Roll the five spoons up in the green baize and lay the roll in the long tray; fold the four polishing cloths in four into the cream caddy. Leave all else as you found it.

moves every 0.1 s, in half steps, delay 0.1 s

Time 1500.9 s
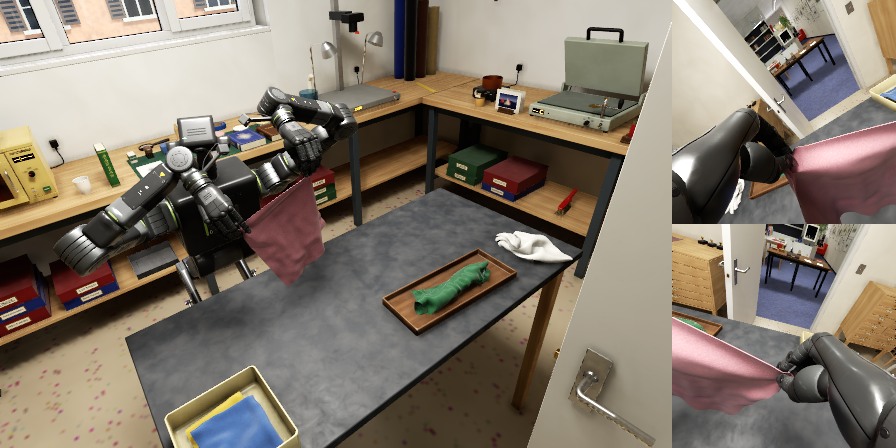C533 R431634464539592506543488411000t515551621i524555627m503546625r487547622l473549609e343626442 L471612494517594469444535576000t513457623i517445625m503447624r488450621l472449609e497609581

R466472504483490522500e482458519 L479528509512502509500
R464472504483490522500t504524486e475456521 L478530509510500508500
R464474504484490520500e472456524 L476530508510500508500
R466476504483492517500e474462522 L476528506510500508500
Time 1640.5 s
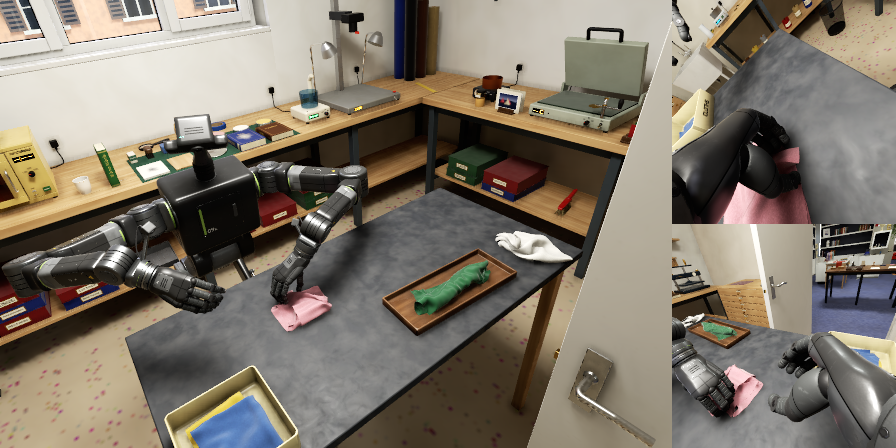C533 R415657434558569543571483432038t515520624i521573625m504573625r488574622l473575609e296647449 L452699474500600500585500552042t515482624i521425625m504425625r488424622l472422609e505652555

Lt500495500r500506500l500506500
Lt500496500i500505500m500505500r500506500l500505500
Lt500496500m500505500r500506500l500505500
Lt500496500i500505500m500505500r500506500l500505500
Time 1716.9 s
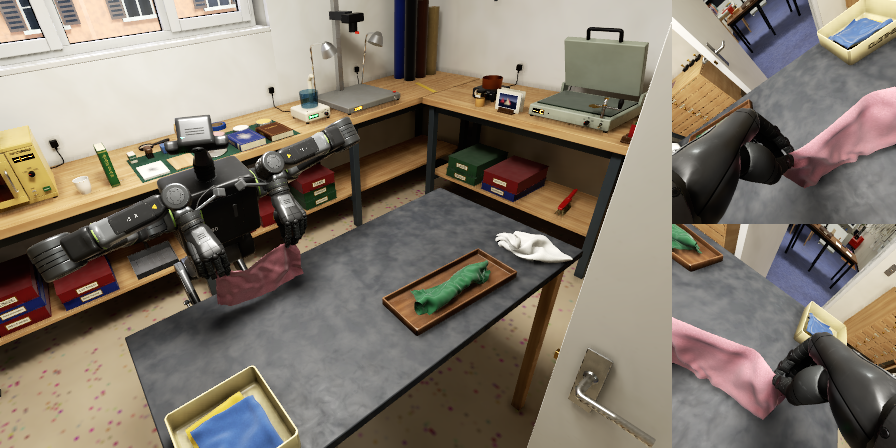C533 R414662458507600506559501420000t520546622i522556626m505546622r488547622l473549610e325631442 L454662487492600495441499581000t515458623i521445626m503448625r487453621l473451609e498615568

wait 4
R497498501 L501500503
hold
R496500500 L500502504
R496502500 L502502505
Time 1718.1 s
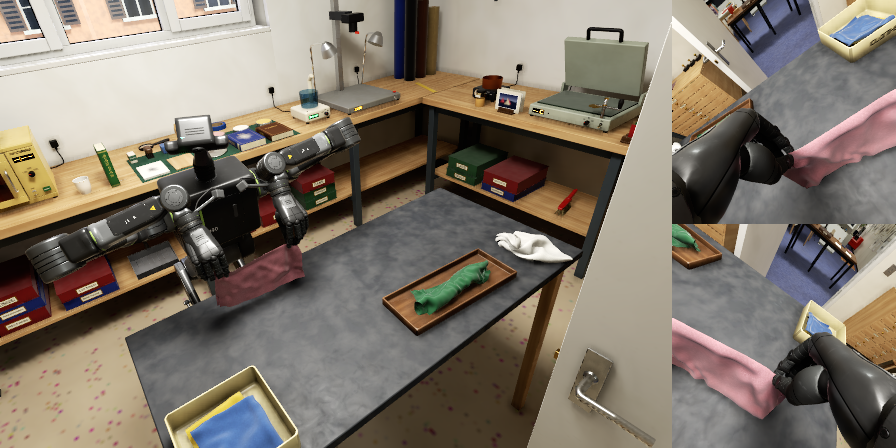C533 R413663457507600505560500420000t520546622i522556626m505546622r488547622l473549610e324631442 L455663488492600495441499581000t515458623i521445626m503448625r487453621l473451609e498616569

R496500500 L503502503
hold
R498500499 L501498503501500498500
hold
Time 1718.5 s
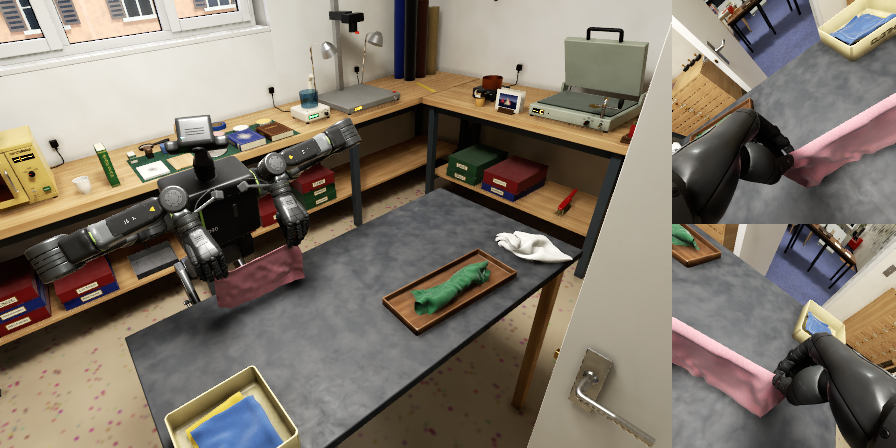C533 R412664457507600505560500420000t520546622i522556626m505546622r488547622l473549610e323632442 L455664488493600495441499581000t515458623i521445626m503448625r487453621l473451609e499616569

hold
R499498502 L499498502
hold
hold
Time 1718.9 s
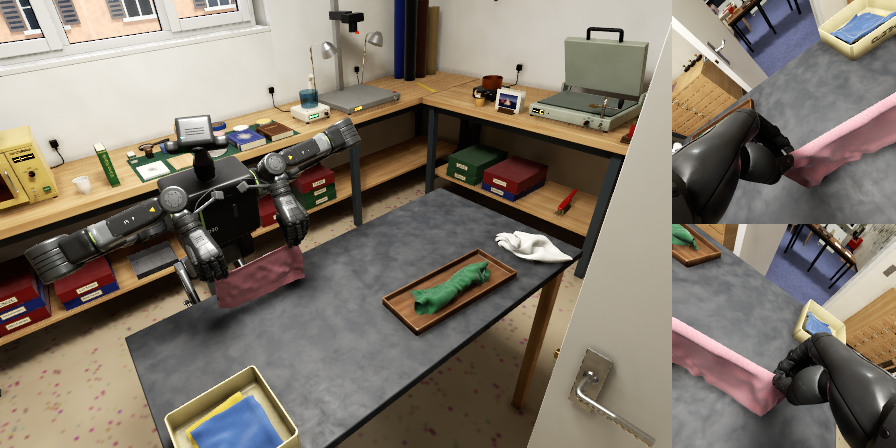C533 R412664457507600506560500420000t520546622i522556626m505546622r488547622l473549610e323632442 L455664488493600496441499581000t515458623i521445626m503448625r487453621l473451609e498616569

hold
hold
hold
R499498504 L499500504
R498500506 L500502506
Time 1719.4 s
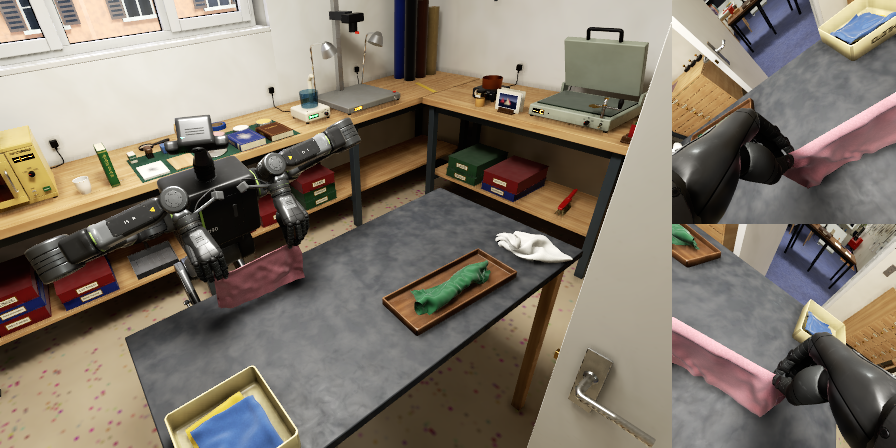C533 R412664457507600505559500420000t520546622i522556626m505546622r488547622l473549610e323632442 L455664488493600496441499581000t515458623i521445626m503448625r487453621l473451609e498616569

R497506507 L499506508
R499510508499502502500 L498510510
R499514508 L500516511
R501516509 L501518509
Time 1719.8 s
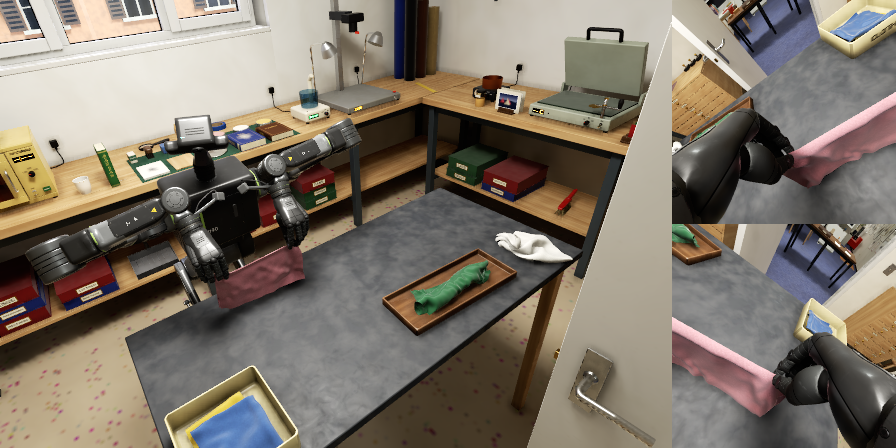C533 R412665458506600505559501419000t520546622i522556626m505546622r488547622l473549610e324632441 L455666489493600496441499581000t515458623i521445626m503448625r487453621l473451609e499617569

R506518502499500502500 L506516502
R508516495 L508514495502500501500
R512514485501500503500 L514514486
R516514480503500503500 L516514480503500503500
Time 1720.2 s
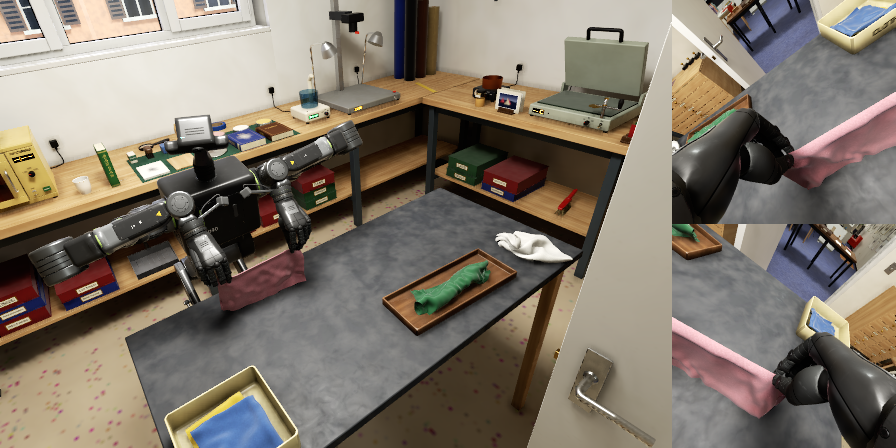C533 R414669458505600505559501419000t520546622i522556626m505546622r488547622l473549610e326633441 L456669489493600496441499581000t515458623i521445626m503448625r487453621l473451609e500619569

R517512477 L517514477503500503500
R517512477504500501500 L517512477503500503500
R517512477504500501500 L519514477503500503500
R517516477505500504500 L519514477505500504500
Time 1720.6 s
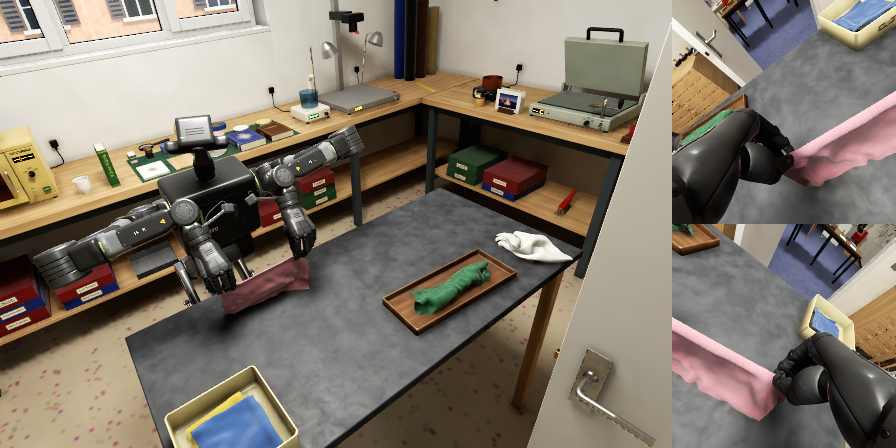C533 R417672453503600508559504419000t520546622i522556626m505546622r488547622l473549610e328635440 L460672484490600499441495580000t515458623i521445626m503448625r487453621l473451609e501621566

R518516475507500505500 L519518477507500505500
R518520475509500505500 L517518477507500505500
R518520475510500508500 L518520475509500505500e501512481
R517520477510500508500t500527485 L520520475510500508500e499510480
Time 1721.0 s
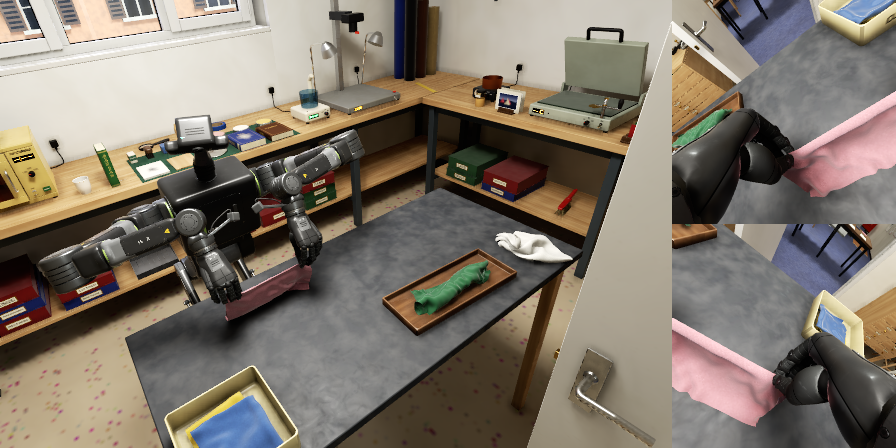C533 R421677447499599514559512420000t520546622i522556626m505546623r488547622l473549610e331638439 L464677479487599504441489580000t515458623i521445626m503448625r487453621l473451609e501625562

R518520475510502508500 L520520475512500509500
R518522475510502508500 L520522475510500508500
R518524475510500508500 L517524477510500508500
R518524475512500509500m500496498 L520526475512500509500
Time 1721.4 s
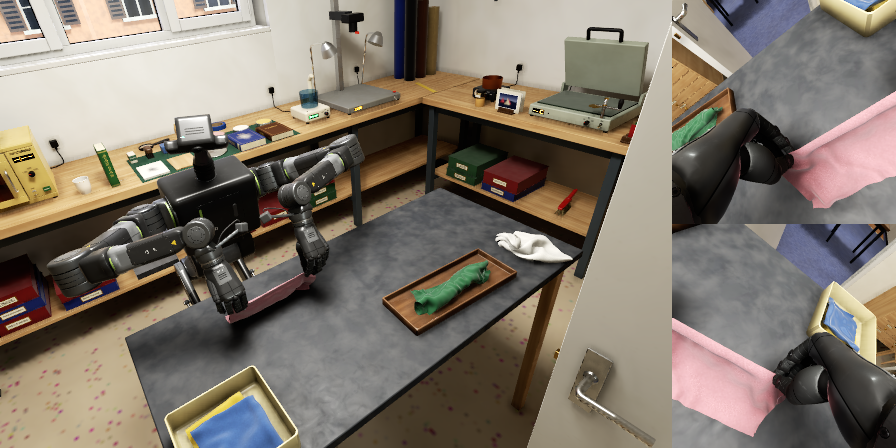C533 R424681443494598521557520421000t520546622i522556626m505546623r488547622l473549610e335640438 L467681474482598511442480579000t515457623i521445626m503448625r487453621l473451609e501626559

R518526475512500509500 L520526475512500509500
R519528473514500509500e530508499 L521528474512500509500
R521528474512500509500 L520528475513500511500
R518528475512500509500 L520528475514500509500
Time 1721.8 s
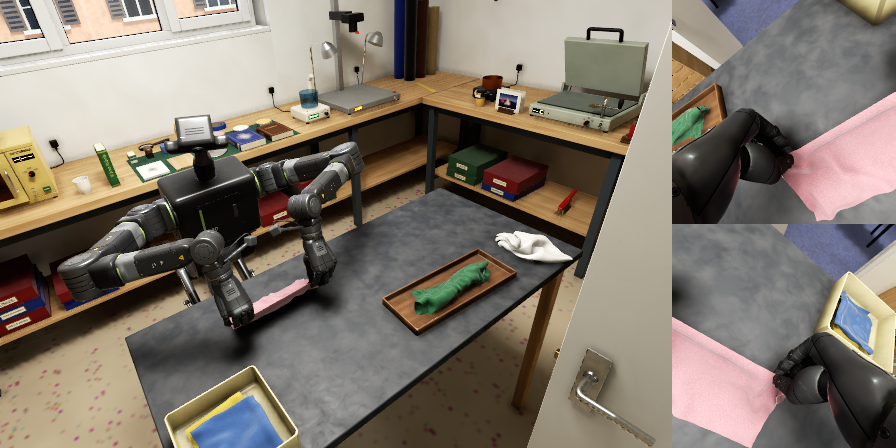C533 R428686438488595529556531423000t520547622i522556627m505545622r488547622l473549610e340642437 L471686469476595520444470577000t516457623i521445626m503448625r487453621l473451609e500631553

R517526477512500509500 L519526477512500509500
R515524476512500509500 L517524478510500508500
R516520480510500508500 L516520480508500507500
R513518483509500505500 L513518483509500505500
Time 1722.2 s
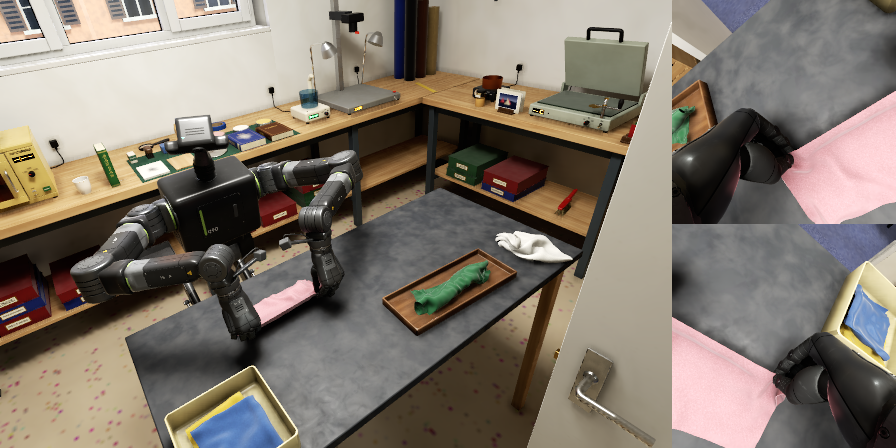C533 R431692433482591537554541426000t520547622i522556627m505545622r488547622l473549610e347645437 L474692464469591527446460574000t516457623i521444626m503448625r487453621l473451609e499635547

R512516485507500505500 L512516485507500505500e487508472
R509514486505500504500 L509514486507500505500
R509512486505502504500 L511512487505500504500
R509510488505500504500 L509510488505500504500
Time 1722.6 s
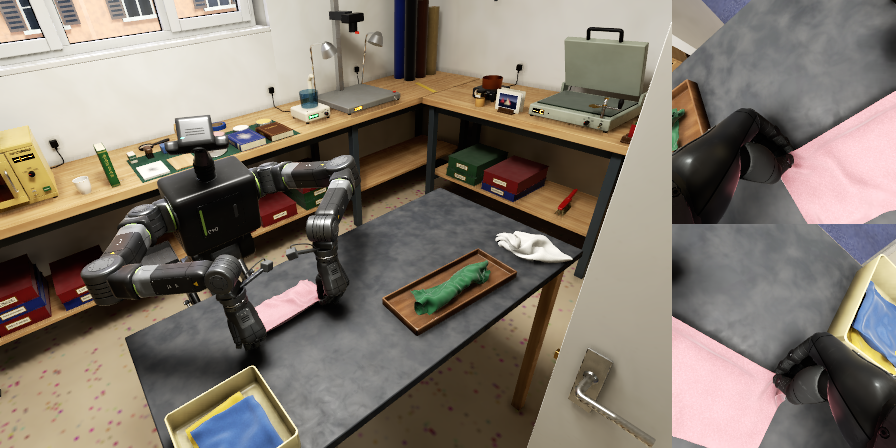C533 R434695429479588542552546428000t520547622i522556627m505545622r488547622l473549610e352647438 L477696461466588533448453572000t516457623i521444626m503448625r487453621l473451609e496638541

R507508492503500503500i497477490 L507506492
L503504497502500501500
R500500500 L502500501
R499498502500500500500
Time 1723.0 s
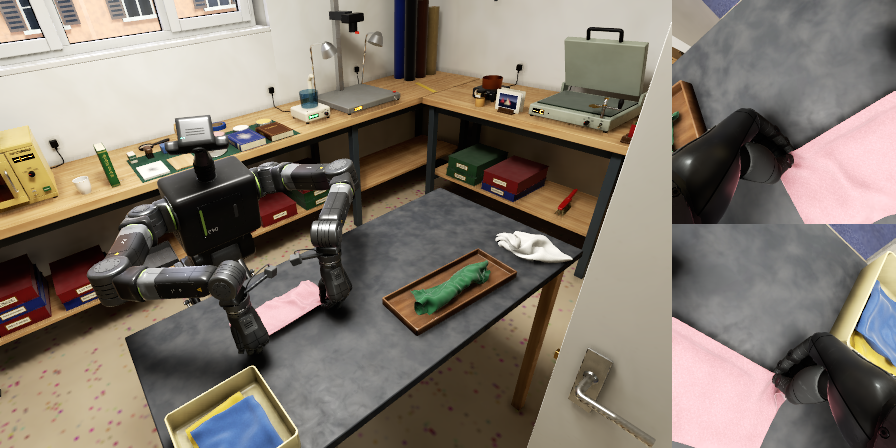C533 R435697428478587543551548429000t521547622i524556627m505544622r488547622l473549610e355648438 L478697460465587534449451571000t516457623i521444626m503448625r487453621l473451609e495639539

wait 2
Lt504471485i498522490
Rt497516491i496485493m500504500r499505501l499505500 Lt502481491i499514494m501504497r500495501l499496501
Rt495496500i498500498m499515503r499514501l499512501 Lt500501499i499500498m501493499r500488501l498487501
Rt494481502i498511499m499520503r500518500l499519500 Lt499515501i499489499m501486500r500485501l499484501
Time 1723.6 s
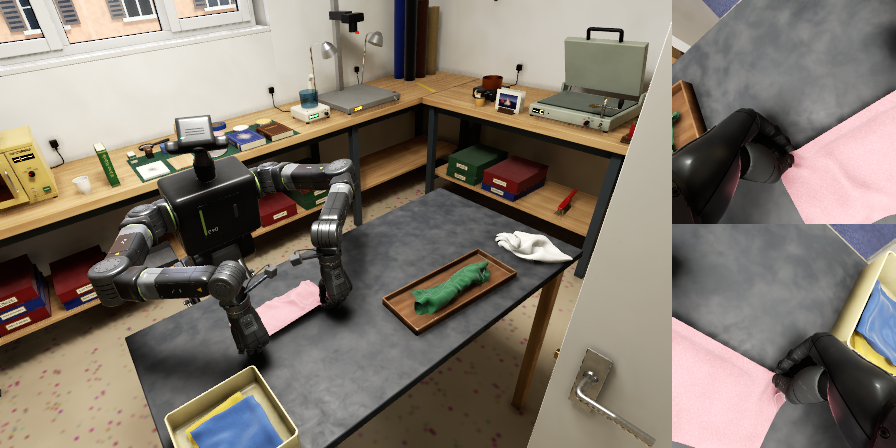C533 R435697428478587544551549429000t520547622i522557627m505545622r487549622l472551610e355648438 L478697459465587534448452571000t516457623i522444626m503448625r487451622l472449609e495639539

Rt495478503i499510499r501513500l500514500 Lt499518502i499488499m501485500r500483501l500483500
Rt496479502i499510499m500514501r501509499l501506499 Lt499518502i500488500r500489500l502492499
Rt499492501i500503500m500506501r500505500l501505499 Lt499507501i500495500m500496500r500494499l501495499
Li500499500
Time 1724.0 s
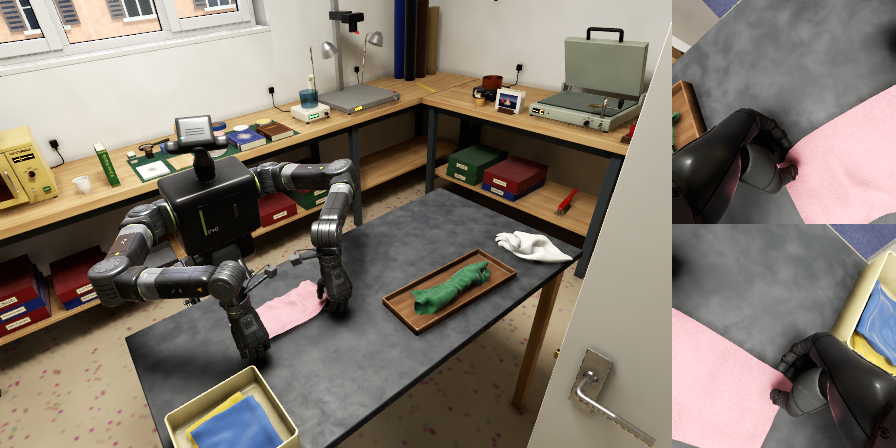C533 R435697428478587544551549429029t514525624i521568625m504568625r488566622l472567609e355648438 L478697460465587534448452571028t515475624i521432625m504432625r487433622l473432609e495639539

Rt501502500l500503500 Lt500499500i500501500
Rm500499500
Rt500501500
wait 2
R499496502 L499496502
R500492500498500499500 L500492500498500499500
R500484500497500497500 L500484500496500499500
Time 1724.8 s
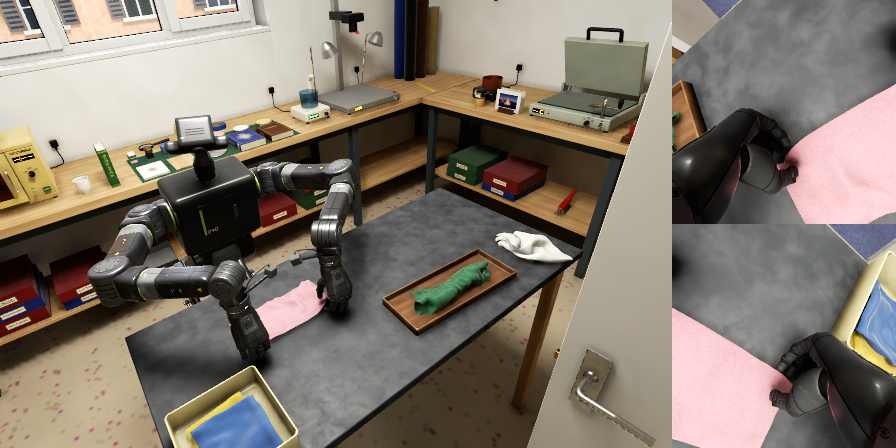C533 R435697428478587544551549429026t515526625i521567626m504567626r488568622l473570609e355648438 L478697460465587534448452571027t515474624i521432625m504432625r487432621l472430609e495639539

R499478502493500495500 L503478499493500495500
R497472503492502493500 L502472501491504495500
R497466507488504491500 L502466501488508493500
R494458511485508488500 L502460505482512491500
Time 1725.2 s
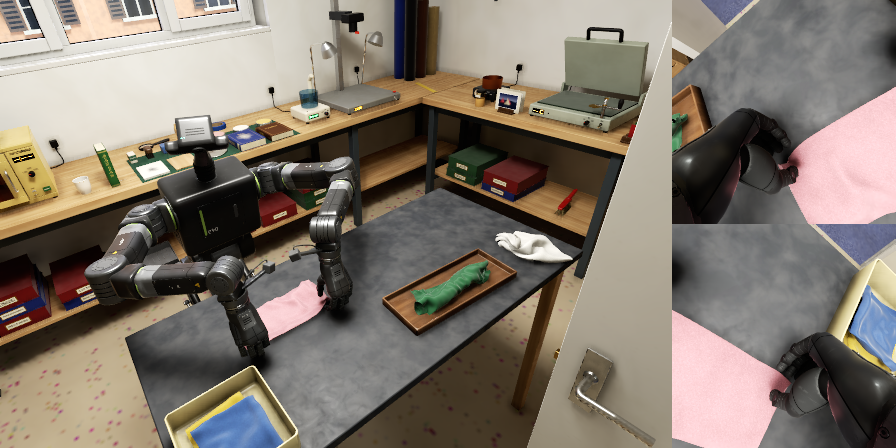C533 R435693428480589540552544427026t515526625i521567626m504567626r488568622l473570609e353646438 L479693459467589531448456573027t515474624i521432625m504432625r487432621l472430609e496638541

R492456516482510485500e468474499 L503456508481514489500
R491456518484510485500 L505458510480516490500
R492462516485508488500 L503460508482516491500
R494472511488506491500 L502472505485512494500
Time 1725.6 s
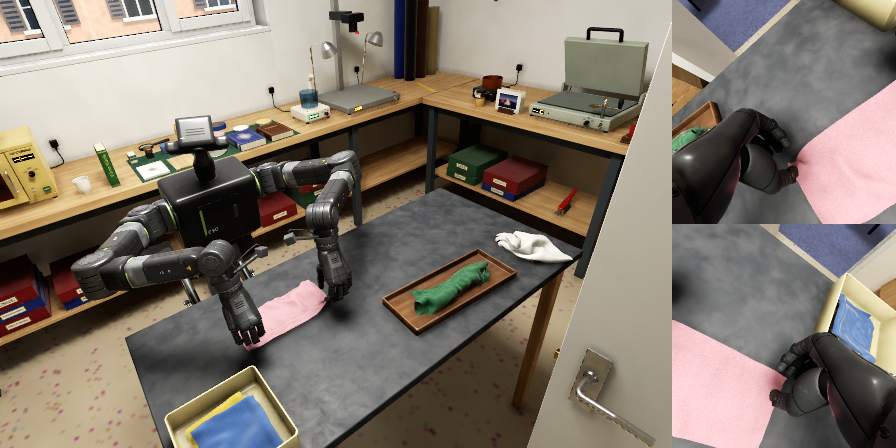C533 R434686430491595531551531420026t515526625i521567626m504567626r488568622l473570609e347642438 L480686459476594522453468582027t515474624i521432625m504432625r487432621l472430609e498635547

R497482507492504493500 L501480503491508496500e503490514
R498490506
hold
L499500504
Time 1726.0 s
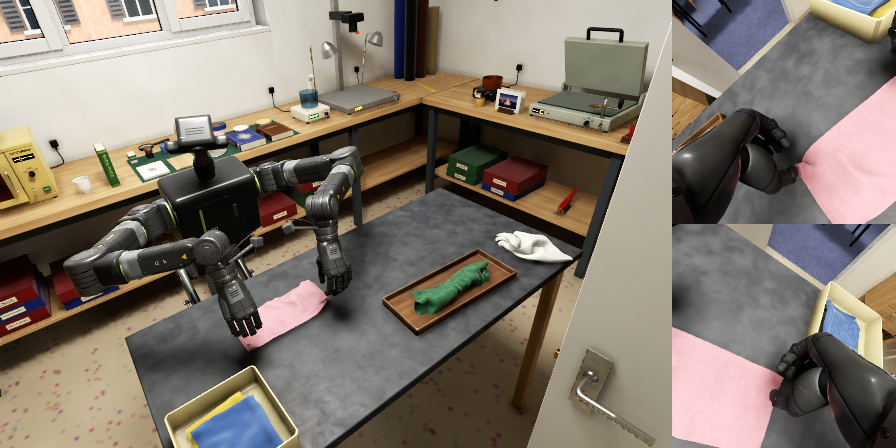C533 R434682431496597526550524417026t515526625i521567626m504567626r488568622l473570609e344640438 L480682460480596517457476587027t515474624i521432625m504432625r487432621l472430609e500633550

hold
hold
R498496506498504499500t500495500i500505500m500505500r500505500l500505500 L499496502498504499500t500507500i500493500m500494500r500493500l500493500
R498496510496508499500t500489500i500510500m500511500r500511500l500511500 L500496500496508499500t500512500i500488500m500488500r500487500l500487500
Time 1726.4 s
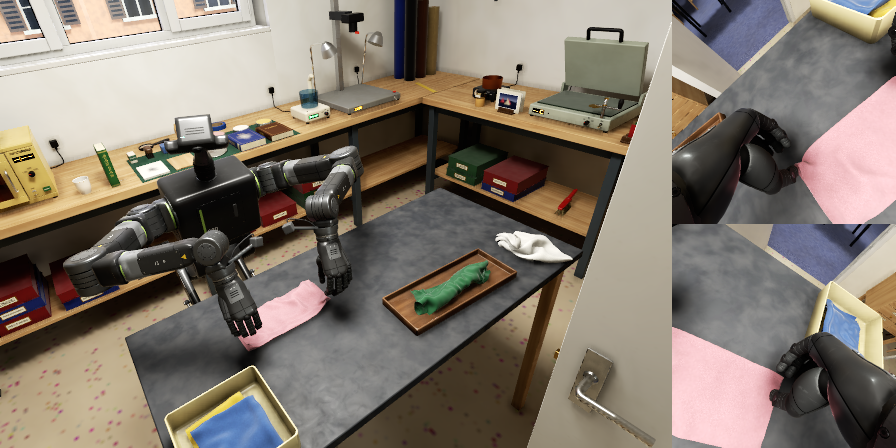C533 R434682431496596526550524417026t515526625i521567626m504567626r488568622l473570609e344640438 L480682460480596517457476587027t515474624i521432625m504432625r487432621l472430609e500633550

R498496516495514496500t500488500i500512500m500512500r500512500l500512500 L502494501494514500500t500512500i500488500
R497496525493522495500m500509500 L504492500492520499500
R495496530491528495500 L506488500489528500500
R495496535491532495500 L507486498487532500500
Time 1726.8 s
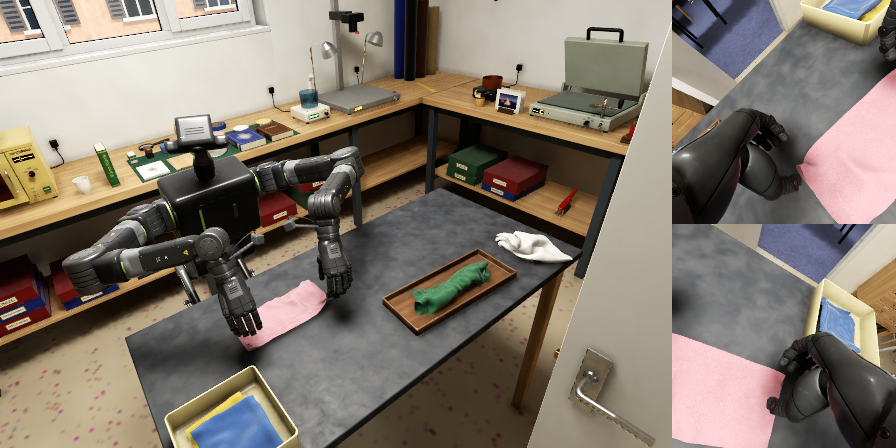C533 R434682434501597523543521412049t515515625i521579626m504579626r488579622l473582610e344639438 L481681459481597515465479591050t515486624i521420625m504421625r487420621l472418609e501634552

R497496537489532494500 L507488498487534501500
R497494537489532496500 L506488496487534501500
R497494537489534496500 L508488497486534503500
R497496537489534496500 L507488498488536504500
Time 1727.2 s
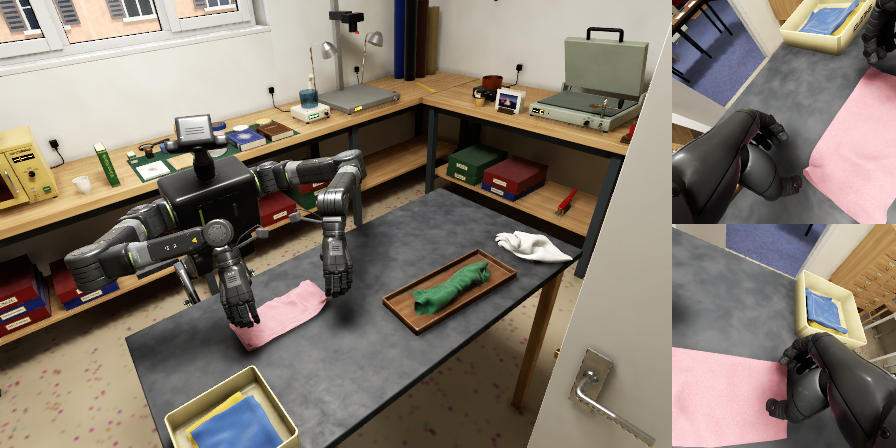C533 R434681440509598515523513404052t515514625i521580626m504581626r488580622l473582609e346637439 L483679458484598511487487598052t515487624i521420625m504420625r487419621l472417609e503638554

R499498538488534498500e543480512 L507490498488534504500
R500500539490534498500e547478516 L505490498490534505500e502516494
R503504537491534501500e551470519 L504494495492532505500
R506506536493534502500e556462527 L500494494492530503500
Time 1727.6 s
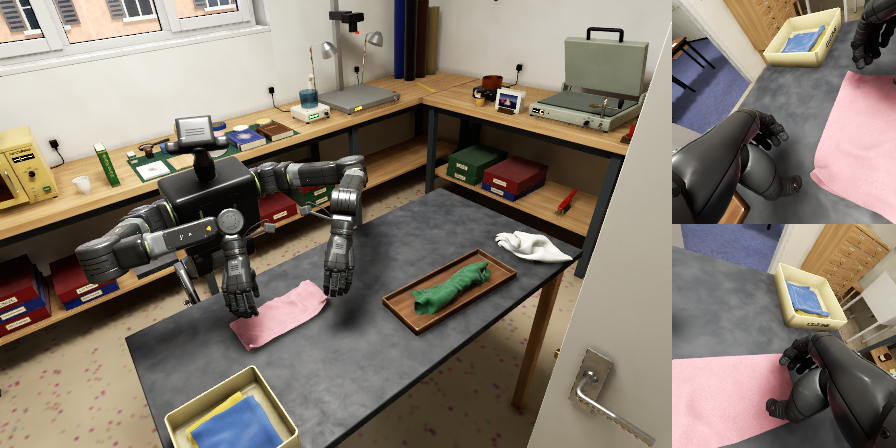C533 R434681447513599505500505400052t515514625i521580626m504581626r488580622l473582609e353633441 L484678458483598507510495599052t515487624i521420625m504420625r487419621l472417609e504643555

R507514537495536502500e559462531 L496500494492528503500
R510516536497536503500e564468535 L495498492494528504500
R510516536496538505500e567472538 L495500492494526504500
R511516534496538505500e564472541 L495502492497526503500
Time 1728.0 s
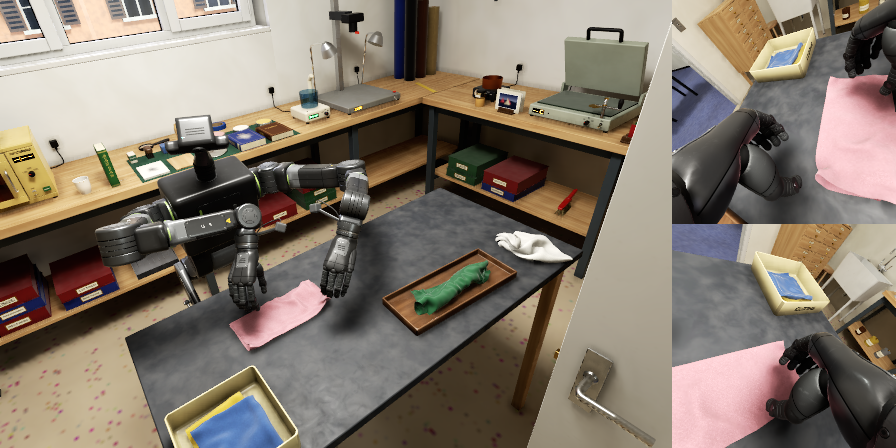C533 R435684454512599498476501403052t515514625i521580626m504581626r488580622l473582609e365626447 L484677456482598506530500595052t515487624i521420625m504420625r487419621l472417609e503645552

R511516534497536503500e562474545 L495500492497526503500
R510518536497536503500e560478546 L495500492497528503500
R511518532499534504500e555480546 L492502493497528503500
R511518528499530504500e548486542 L492502493497526503500
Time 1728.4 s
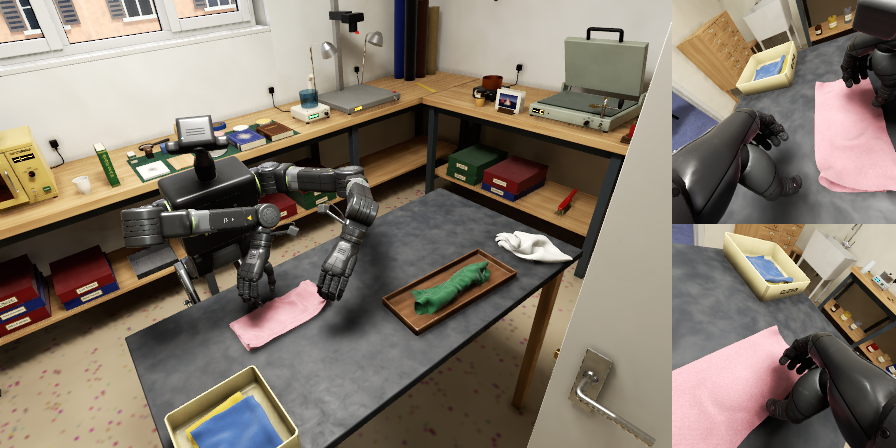C533 R438688460509599493452498412052t515514625i521580626m504581626r488580622l473582609e377621455 L484678454480598507547503588052t515487624i521420625m504420625r487419621l472417609e501648546

R509520522500526504500e544502531 L490502492497524501500
R506522517500522504500 L490502492499522502500
R506522513503518503500 L488502493500520500500
R505518510503514503500e520530499 L489502494500518500500
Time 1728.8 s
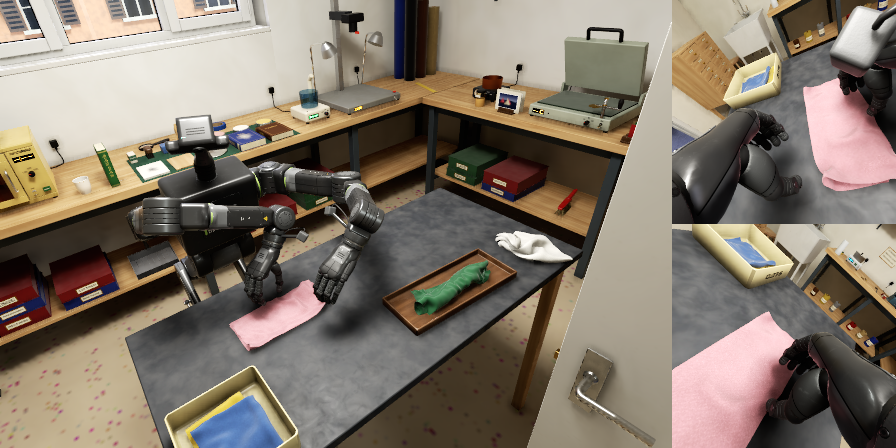C533 R440692465504600491437496423052t515514625i521580626m504581626r488580622l473582609e386620462 L482679453480598508561506579052t515487624i521420625m504420625r487419621l472417609e498649540

R503512508502510501500 L491500496500514500500
R500508504500506500500 L494500500500508500500
R499502502500504500500
hold
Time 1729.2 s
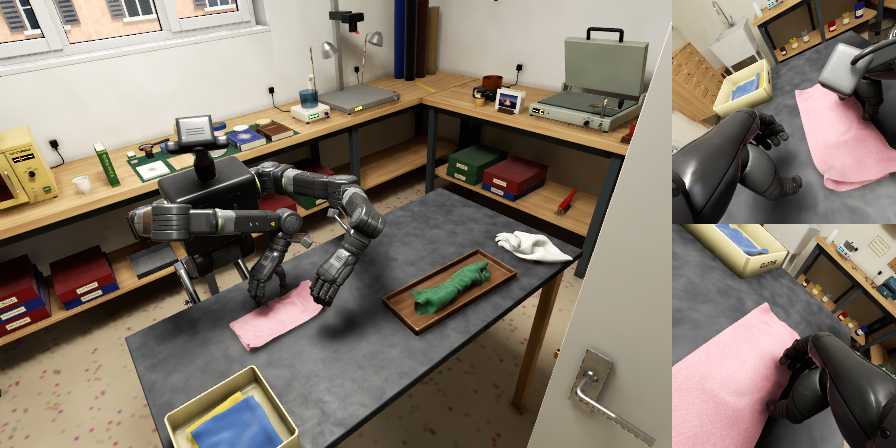C533 R441695466502600492431496428052t515514625i521580626m504581626r488580622l473582609e389624462 L481680452481598510569506572052t515487624i521420625m504420625r487419621l472417609e495650536

R497498501
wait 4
L496496500
hold
hold
hold
R496500499
R496502499
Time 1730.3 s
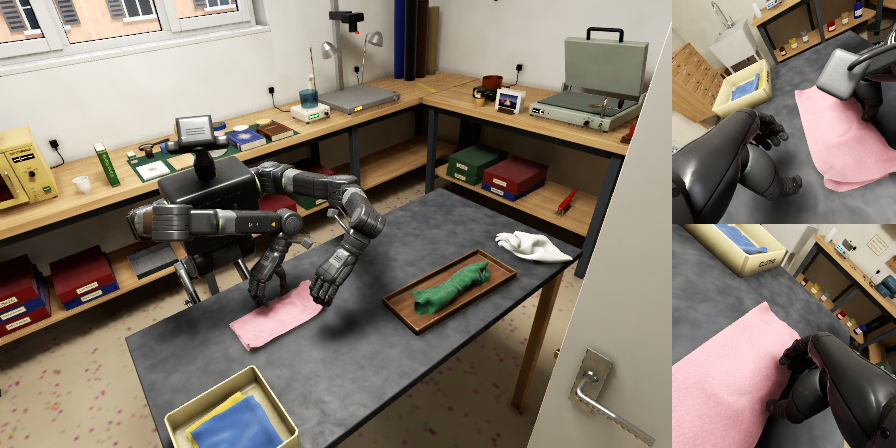C533 R441695466502600492430496428052t515514625i521580626m504581626r488580622l473582609e389624462 L481679452481598510569506572052t515487624i521420625m504420625r487419621l472417609e495650536

R496504499
R497506497
R497508497501500498500
R498510495
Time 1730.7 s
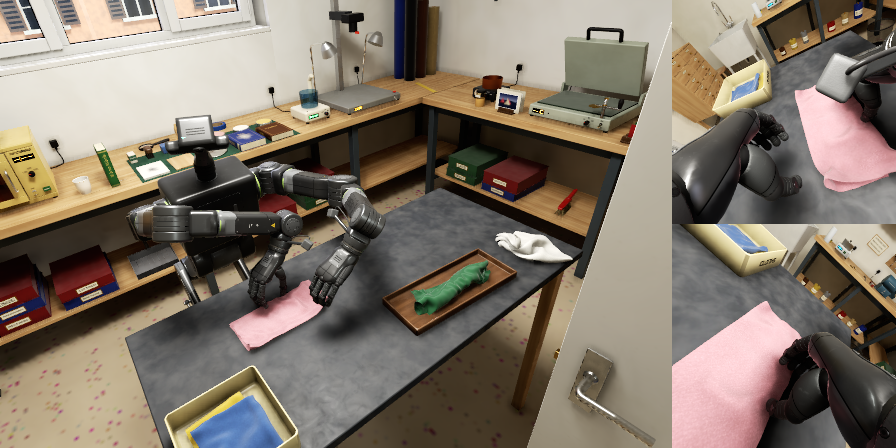C533 R441696466502600492430496428052t515514625i521580626m504581626r488580622l473582609e389625462 L481679452481598510569506572052t515487624i521420625m504420625r487419621l472417609e495650536

hold
R499504497
hold
hold
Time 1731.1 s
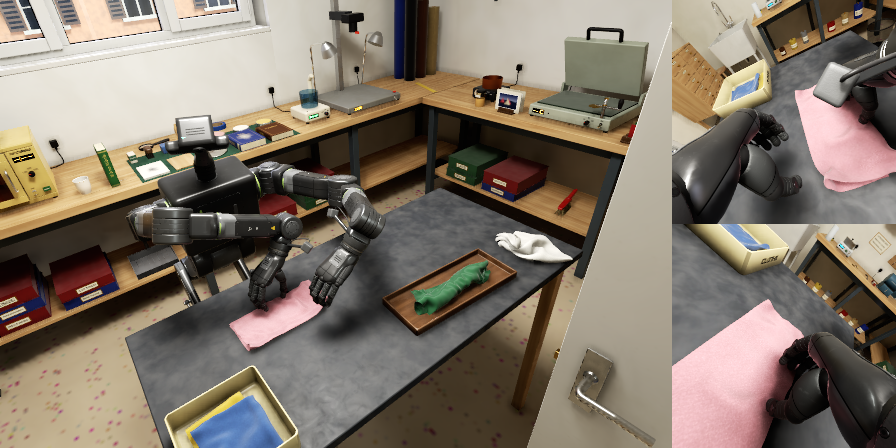C533 R441698465502600493430496428052t515514625i521580626m504581626r488580622l473582609e389626461 L481679452481598510569506572052t515487624i521420625m504420625r487419621l472417609e495650536

hold
Rm500499500
R497500501
R497504501
R496506500
R496506499
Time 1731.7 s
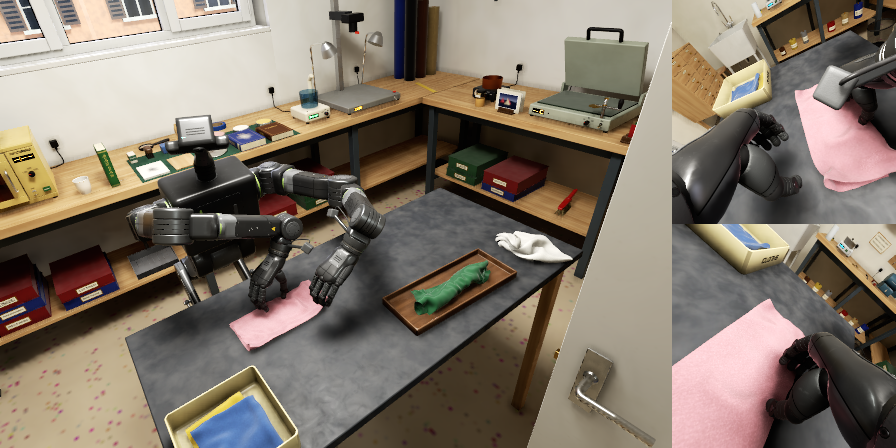C533 R441699465503600493430496428051t515514625i521580626m504580626r488580622l473582609e389626461 L481679452481598510569506572052t515487624i521420625m504420625r487419621l472417609e495650536

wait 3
R497500501
R497502501
R497504501
Rt501501500
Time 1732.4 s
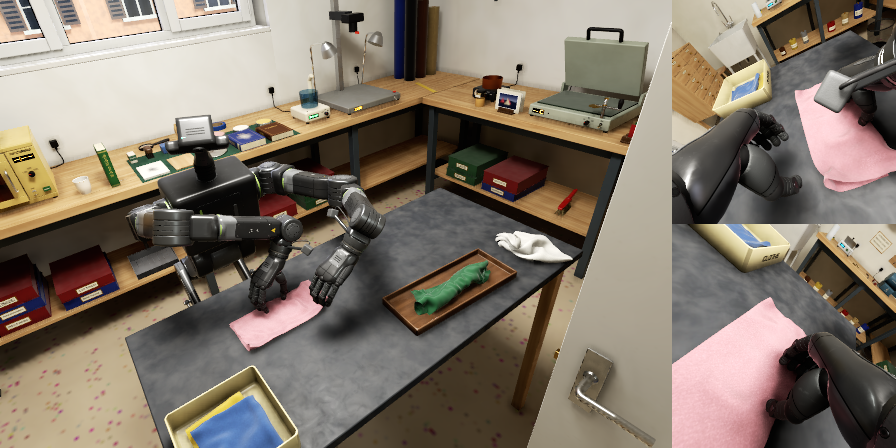C533 R441700465503600493430497428051t515514625i521580626m504580626r488580622l473582609e389627461 L481679452481598510569506572052t515487624i521420625m504420625r487419621l472417609e495650536

hold
R498504499
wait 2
Rt500506500i500494500m500494500r500494500l500496500
Rt500511500i500488500m500488500r500489500l500490500
Rt500512500i500488500m500488500r500488500l500489500
Rt501511500i500494500m500494500r500494500l500491500
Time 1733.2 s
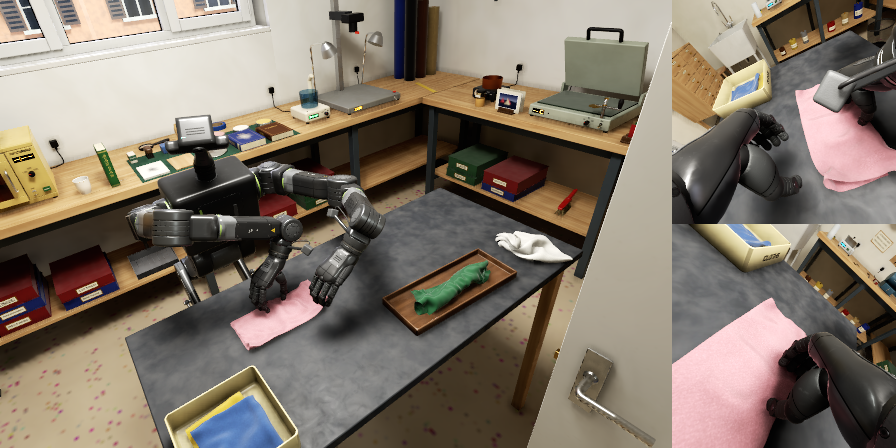C533 R441700465503600493430497428044t514516625i521575626m504575626r488575622l473578610e389627460 L481679452481598510569506572052t515487624i521420625m504420625r487419621l472417609e495650536

R496506500t500504500i500496500m500496500r500496500
Rt500504500
R496504500t501511497i499492498m500495499r500493500l500494500
Rt502524493i499486496m500492498r500492500l500492500
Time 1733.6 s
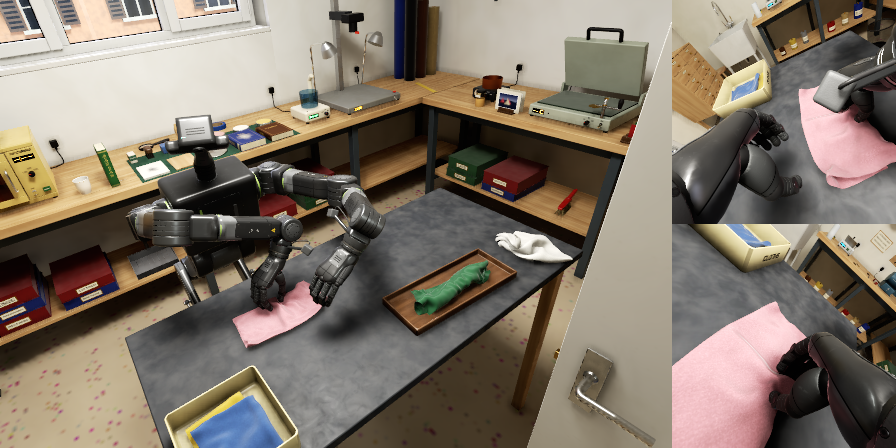C533 R441700465503600493430497428028t515524625i521567626m504567626r488568622l473570610e389627460 L481679452481598510569506572052t515487624i521420625m504420625r487419621l472417609e495650536

Rt502525491i499485495m500492497
R497504501t501511497i500493499m500495499r500495499l500495500
Rt500500501i500498500m500499500r500497500l500497500
Rt499496502i500499501r500497500l500497500
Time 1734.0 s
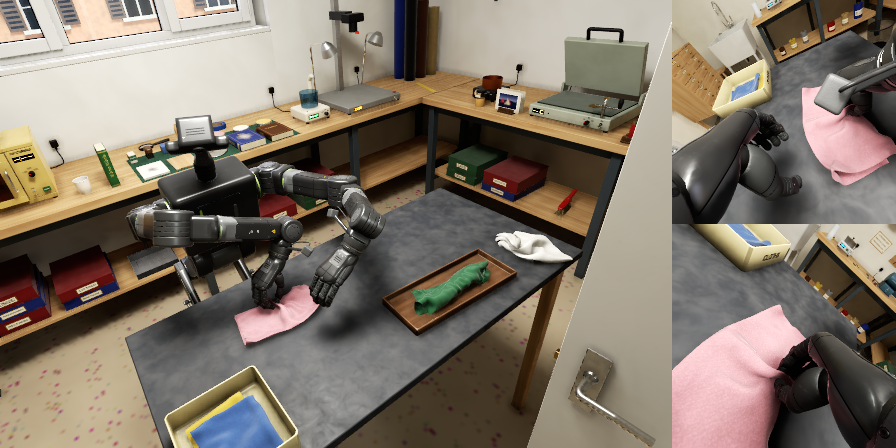C533 R441700464502600493430496428002t516541620i520557623m504560623r488560622l473562610e390627460 L481679452481598510569506572052t515487624i521420625m504420625r487419621l472417609e495650536

R499504502t499496502m500500502r500497500l500497500
Rt499495502i500500501r500497500l500497500
Rt499495502
Rm500500501r500498500l500498500
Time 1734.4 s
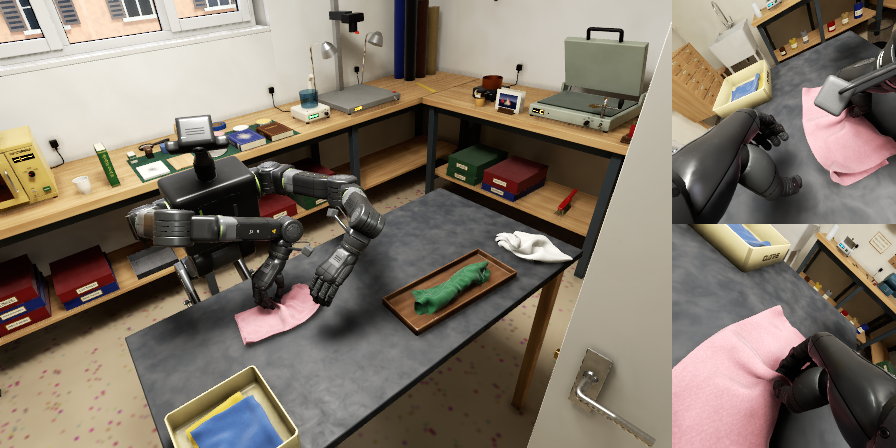C533 R441700464502600492430496428005t516538622i521557625m504559624r487556622l473558610e390627461 L481679452481598510569506572052t515487624i521420625m504420625r487419621l472417609e495650536

Rr500498500
Rt500496501m500500501l500498500
hold
Rt500495501
hold
Rt500498501i500499500m500500501
Rt501509498i500494498m500497500
R497504501t502520492i500488495m500494498
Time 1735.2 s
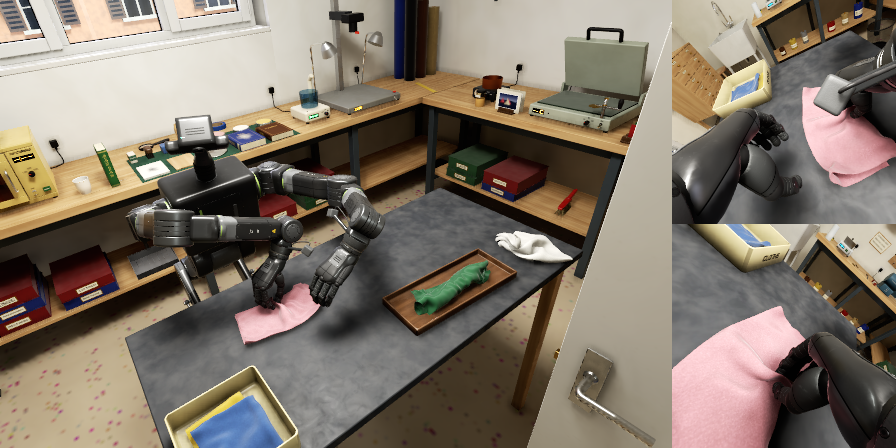C533 R441700464502600492430496428005t516537623i521556625m504557624r487554622l473555610e390627461 L481679452481598510569506572052t515487624i521420625m504420625r487419621l472417609e495650536

R497504501t503528487i499484493m501492497r500499500
R497502501i499484493l500499500
Rt503527487r500499500
Ri500483493m500493498r500498500
R497504501t503527486m500492497l500498500
Ri498482492r500498500
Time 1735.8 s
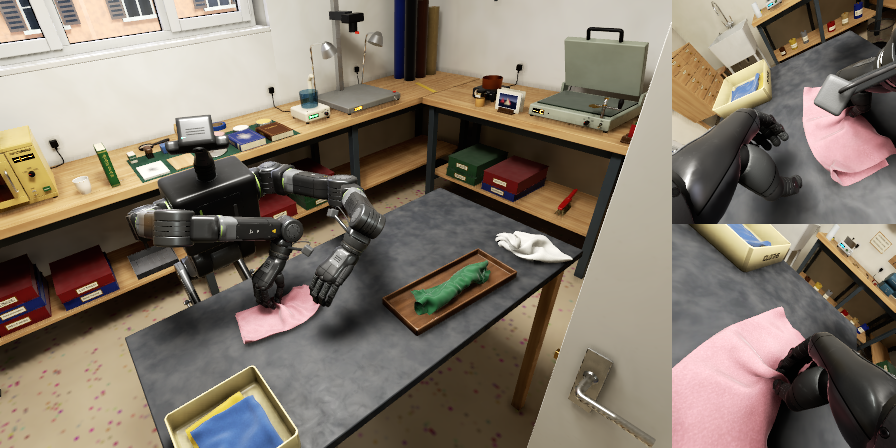C533 R441700465502600492430496428000t517540622i522555625m505555624r487552622l473554610e390627461 L481679452481598510569506572052t515487624i521420625m504420625r487419621l472417609e495650536

R497504501t502528486i497482492m500492497
R497502501i499481492
hold
Rm501492497r500499500l500499500
hold
